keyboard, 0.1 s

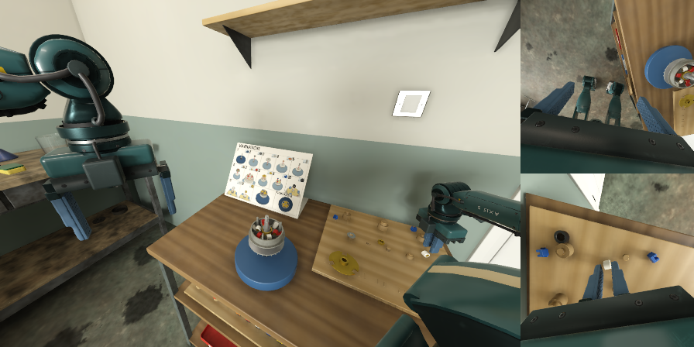R 564 460 418, 16 99 1, -3 2 -100, 16. L -214 187 231, 0 100 0, 87 0 50, 110. Base. Head -30 25. Camera 518, 0 42 91, 100 0 0

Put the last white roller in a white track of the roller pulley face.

R> f3 w1 z6
